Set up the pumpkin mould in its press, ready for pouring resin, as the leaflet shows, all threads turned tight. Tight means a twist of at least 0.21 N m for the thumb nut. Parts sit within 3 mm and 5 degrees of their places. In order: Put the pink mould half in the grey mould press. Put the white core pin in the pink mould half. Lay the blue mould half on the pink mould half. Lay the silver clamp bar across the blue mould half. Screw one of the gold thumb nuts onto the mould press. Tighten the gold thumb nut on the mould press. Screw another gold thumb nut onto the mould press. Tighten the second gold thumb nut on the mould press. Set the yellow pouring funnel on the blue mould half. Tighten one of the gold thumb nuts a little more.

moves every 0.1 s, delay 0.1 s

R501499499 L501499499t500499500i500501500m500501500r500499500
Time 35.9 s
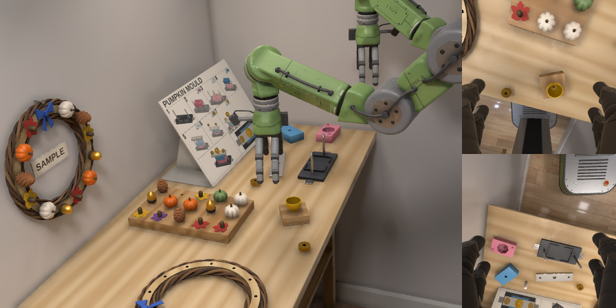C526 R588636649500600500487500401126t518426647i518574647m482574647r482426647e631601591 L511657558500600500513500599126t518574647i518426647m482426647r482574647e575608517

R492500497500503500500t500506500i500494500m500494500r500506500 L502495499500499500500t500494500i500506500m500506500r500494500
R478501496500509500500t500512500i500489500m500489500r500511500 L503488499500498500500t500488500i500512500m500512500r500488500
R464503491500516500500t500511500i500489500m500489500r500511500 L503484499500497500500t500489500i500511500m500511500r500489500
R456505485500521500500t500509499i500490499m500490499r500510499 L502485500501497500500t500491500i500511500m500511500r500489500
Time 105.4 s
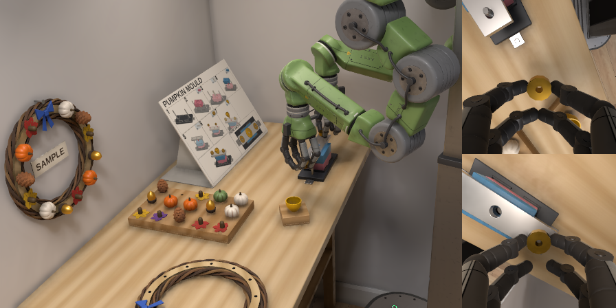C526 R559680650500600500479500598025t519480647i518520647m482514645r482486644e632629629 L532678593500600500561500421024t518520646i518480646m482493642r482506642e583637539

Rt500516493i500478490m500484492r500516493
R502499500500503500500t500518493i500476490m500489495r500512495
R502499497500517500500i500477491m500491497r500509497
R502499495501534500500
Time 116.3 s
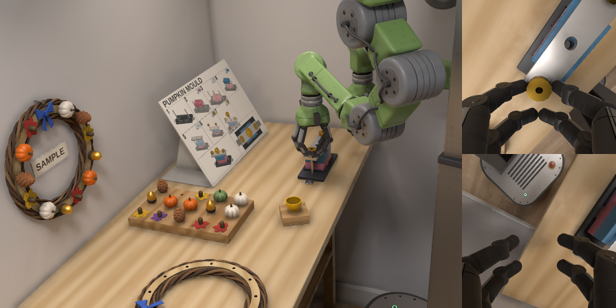C526 R584677644500600500401500489046t518469647i518531647m482531646r482469647e655634622 L544680616500600499598500521030t519523647i518477646m482491642r482508641e573629546

L503499501501483500500t500506500i500495500m500487503r500514503
L505499502501466501500t499503500i500498500m500487504r500514504
L506499504500450501500m500490503r500510503
L506500505500442500500r500506502
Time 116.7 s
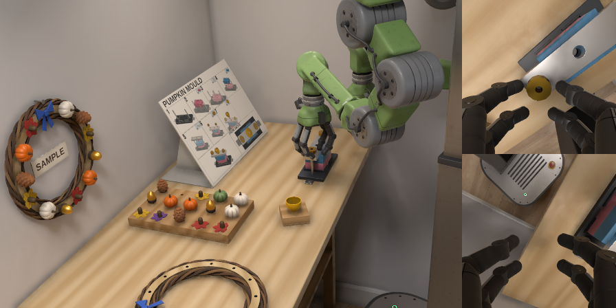C526 R584677644500600500401500489046t518469647i518531647m482531646r482469647e655634622 L545680616499600500581501559038t518527647i518474646m482477645r482522645e573632546

L505499507500438500500m500497501r500504501
L504499508501438500500m500498501
L502499509501438500500
L500500509500437500500
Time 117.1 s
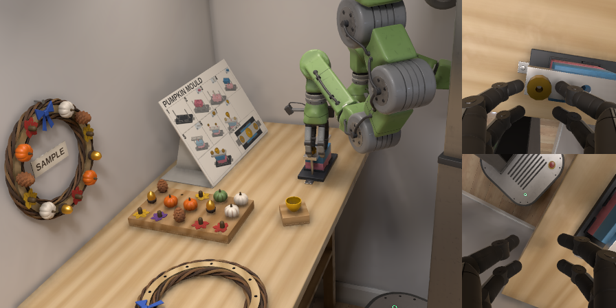C526 R584677644500600500401500489046t518469647i518531647m482531646r482469647e655634622 L547680619499600500505500600037t518527647i518474646m482474647r482526646e571637549

L497500509500437500500
L496500508500438500500e496505510
L494499506500438500500e497500508
L493499505500437500500e497499507
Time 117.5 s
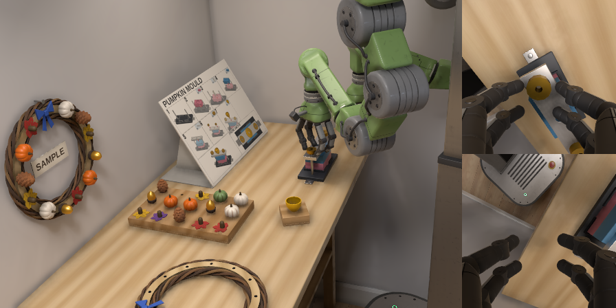C526 R584677644500600500401500489046t518469647i518531647m482531646r482469647e655634622 L545680623500600500425500566037t518527647i518474646m482474647r482526646e570639554

R501500499 L492500503500437500500e497500506
L491500501500437500500e498500504
L491500499500438500500e499501502
L491500497500438500500e499501501
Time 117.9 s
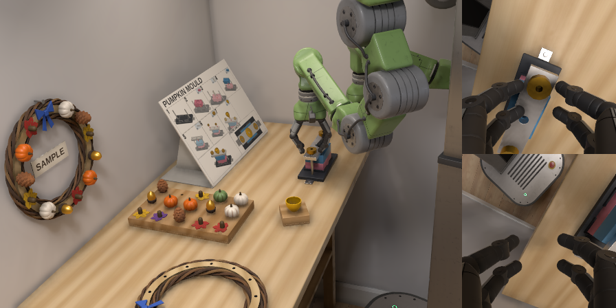C526 R584677644500600500401500489046t518469647i518531647m482531646r482469647e655634622 L542680624500600500402500483037t518527647i518474646m482474647r482526646e569639556

L492500495500438500500e500500498
L493499493500438500500e501500497
L495499492500438500500e502500495
L497500491500437500500e503501494
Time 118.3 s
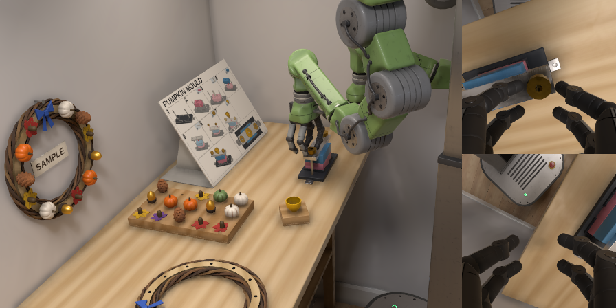C526 R584677644500600500401500489046t518469647i518531647m482531646r482469647e655634622 L538680621501600500462500408037t518527647i518474646m482474647r482526646e569639555

L499500491500437501500e504501493
L501500490500437500500e504500492
L503499490500438500500e505500491
L505500491500438500500e504501492
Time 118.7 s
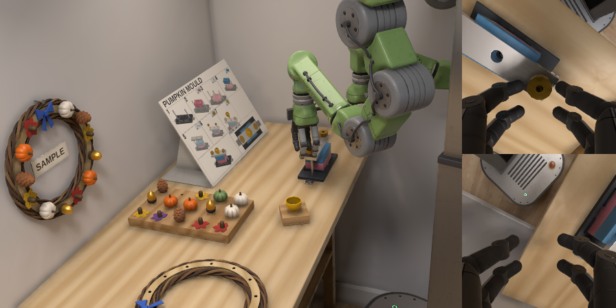C526 R584677644500600500401500489046t518469647i518531647m482531646r482469647e655634622 L539680618500600500538500408037t518527647i518474646m482474647r482526646e571640552

L506500493500438500500e503505494
L508500494500438500500t500497500i500503500m500503500r500498500
L508499496500444500500t500492500i500508500m500509500r500492500
L507500498500455500500t500488500i500512500m500512500r500489500
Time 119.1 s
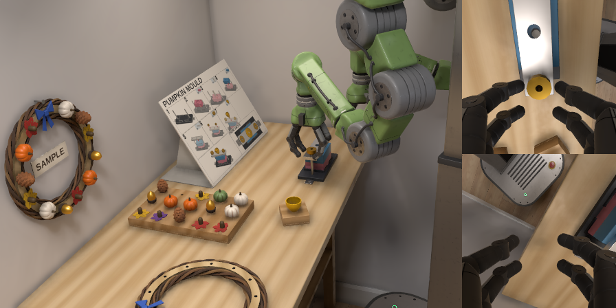C526 R584677644500600500401500489046t518469647i518531647m482531646r482469647e655634622 L541680615500600501595500469031t518523647i518477647m482477647r482524646e572643549

L504500499500474500500t500497500i500502500m500502499r500498500
L501500499500490500500t500496498i500507497m500506497r500495498
Lt501490495i500516493m500513494r500488494
L500500500t501485493i500523490m500520491r500480491
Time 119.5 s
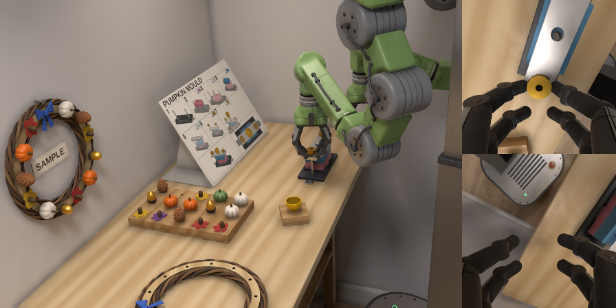C526 R584677644500600500401500489046t518469647i518531647m482531646r482469647e655634622 L542680615500600501600500492023t518520646i518480646m482487644r482515644e572644549

L500500500500503500500i500521491m500515493r500485493
L497499500500517500500t500484494i500523491m500510496r500490497
L495499501500534500500m500508497
L493499503500549500500r500492497
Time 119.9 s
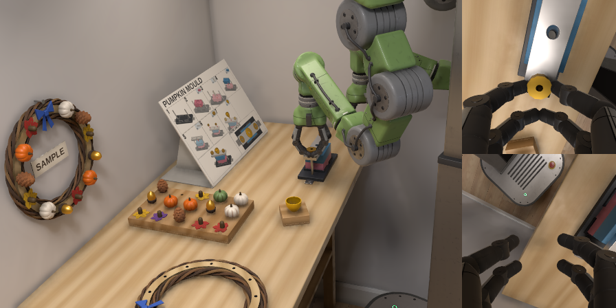C526 R584677644500600500401500489046t518469647i518531647m482531646r482469647e655634622 L541680615500600500595500469022t519519646i518481646m482495641r482506642e572643549

L493499505500558500500
L494499506500562500500e498487504
L495500508500562500500
L497500509500562500500
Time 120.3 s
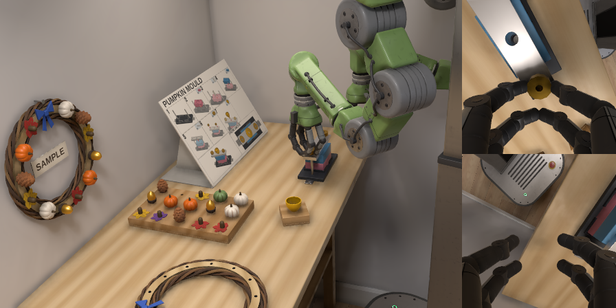C526 R584677644500600500401500489046t518469647i518531647m482531646r482469647e655634622 L538680618500600500539500408022t519519646i518481646m482495642r482506642e571638552

L499500509501563500500
L501500509501563500500
L503500508500562500500
L505500507500562500500
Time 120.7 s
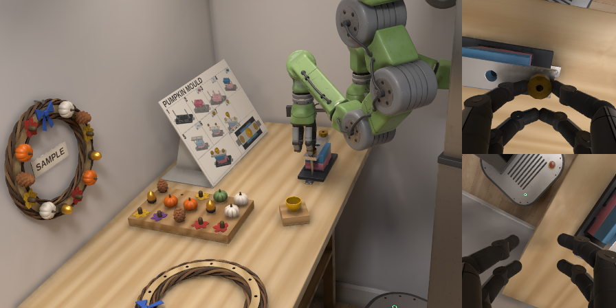C526 R584677644500600500401500489046t518469647i518531647m482531646r482469647e655634622 L539680622500600500453500412022t519519646i518481646m482495642r482506642e570635554

L507500506500562500500
L508500504500562500500
L509500503500562500500
L510499501501563500500
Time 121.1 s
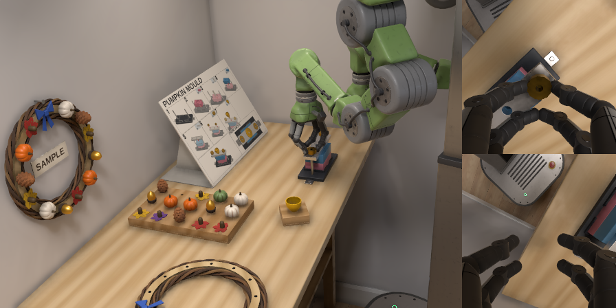C526 R584677644500600500401500489046t518469647i518531647m482531646r482469647e655634622 L542680624500600499400500492022t519519646i518481646m482495642r482506642e569631554

L510499498501563500500
L509500496500562500500e503499493
L508500495500562500500e502502494
L507500493500562500500e503502492
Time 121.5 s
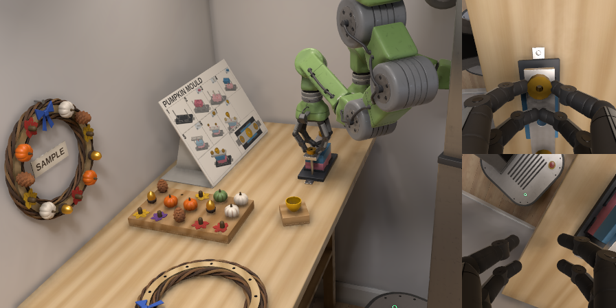C526 R584678644500600500401500489046t518469647i518531647m482531646r482469647e655634622 L546680623500600500424500565022t519519646i518481646m482495642r482506642e570630552

L505500491500562500500e503501491
L503500490500562500500i501523491m500509496e504500491
L501500490500562500500i501523491e504500491
L499500490500563500500i501523491e503500492
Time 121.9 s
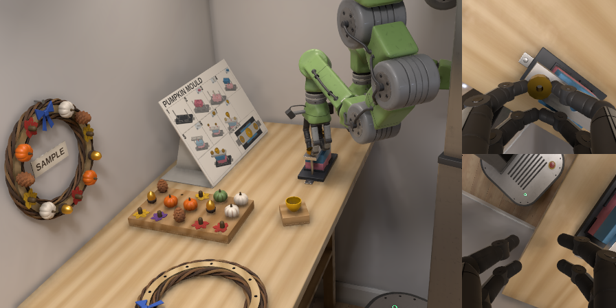C526 R584677644500600500401500489046t518469647i518531647m482531646r482469647e655634622 L547680620500600500502500600022t519519646i518481646m482495642r482506642e572630548

L497500490500563500500i501523491e503501493
L495500491500562500500i502523491e503499495
L494500493500561500500t500488495i501517493m500507497r500494497e503500497
L493500495500555500500t500496499i500506498m500502499r500498499e502500499
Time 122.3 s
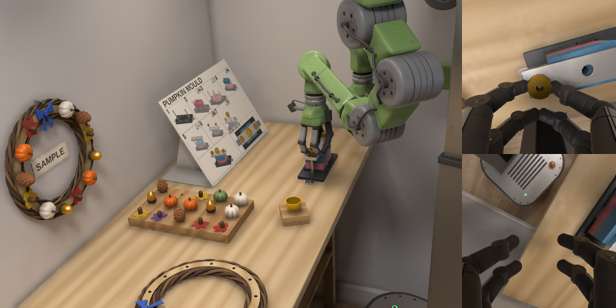C526 R584677644500600500401500489046t518469647i518531647m482531646r482469647e655634622 L545680616500600500585500553022t519519646i518481646m482495642r482506642e573630545

L494500496500545500500t500501500i500499500m500499500r500501500e501501500
L496500498500527500500t500501500i500499500m500499500r500501500e500501500
Lt500501500i500498500m500498500r500502500e500501500
Lt500502500i500498500m500498500r500502500
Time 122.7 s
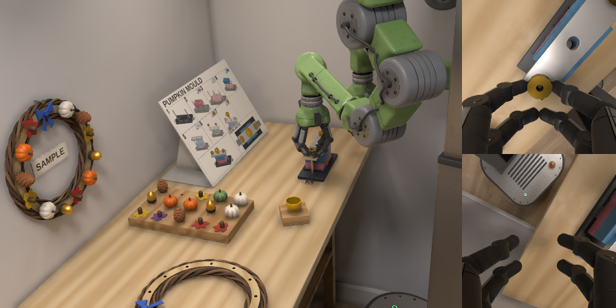C526 R584677644500600500401500489046t518469647i518531647m482531646r482469647e655634622 L544680615500600500597500523027t519522647i518479646m482493642r482508642e573630545

L501500500500497500500t500505500i500495500m500492501r500508501
L503500501500483500500t500506500m500486503r500513503
L505499502500466500500t500503500m500486504r500513504
L506499504500451500500m500489503r500510503
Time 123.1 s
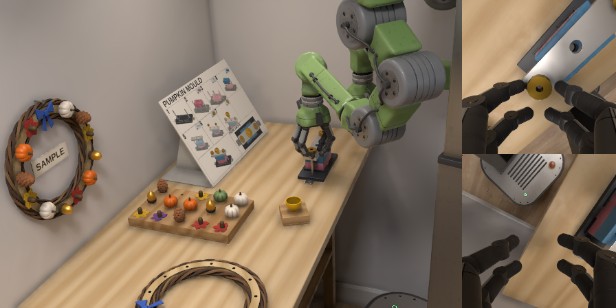C526 R584677644500600500401500489046t518469647i518531647m482531646r482469647e655634622 L545680616500600500589500545037t519527647i518475647m482481645r482520645e573631545

L506499506500442500500i500499500m500493502r500506502
L506499508500439500500
L504499509500437500500r500502500
L502500509500437500500
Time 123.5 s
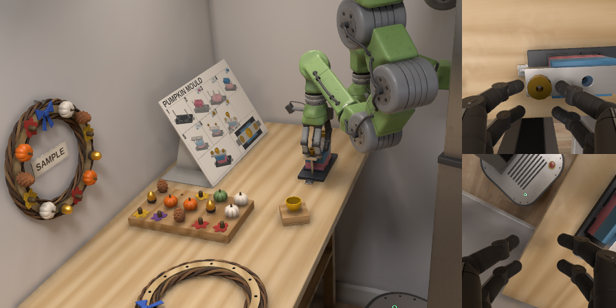C526 R584677644500600500401500489046t518469647i518531647m482531646r482469647e655634622 L547680619500600500524500597037t519527647i518474647m482474647r482525647e572636548

L500500509500437500500r500501500
L497500508500438500500e495506511
L495499508500438500500e496500510
L494500506500437499500e497498509
